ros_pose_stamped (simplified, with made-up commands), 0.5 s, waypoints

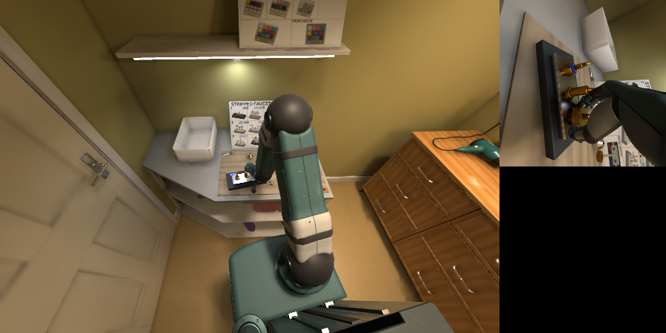R 539 13 69, 24 -37 -90, 84 55 0, 40, tips 15 20 124, 24 75 125, 7 74 126. Base. Head -12 52. Camera 14 157 821, 61 -13 -78, -21 -98 0
pose: {position: {x: 0.5392, y: 0.0134, z: 0.0688}, orientation: {x: 0.464, y: 0.857, z: -0.108, w: 0.199}}
gripper: {position: 0.0395}
thumb: {thumb_x: 0.0146, thumb_y: 0.0200, thumb_z: 0.1242}
index: {index_x: 0.0240, index_y: 0.0746, index_z: 0.1254}
middle: {middle_x: 0.0065, middle_y: 0.0745, middle_z: 0.1255}
base: {forward: 0.0000, left: 0.0000, turn_left: 0.000}
head: {pan: -0.211, tilt: 0.900}

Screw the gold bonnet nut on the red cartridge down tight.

pose: {position: {x: 0.5389, y: 0.0129, z: 0.0687}, orientation: {x: 0.481, y: 0.852, z: -0.104, w: 0.181}}
gripper: {position: 0.0323}
thumb: {thumb_x: 0.0152, thumb_y: 0.0269, thumb_z: 0.1242}
index: {index_x: 0.0236, index_y: 0.0740, index_z: 0.1256}
middle: {middle_x: 0.0065, middle_y: 0.0738, middle_z: 0.1254}
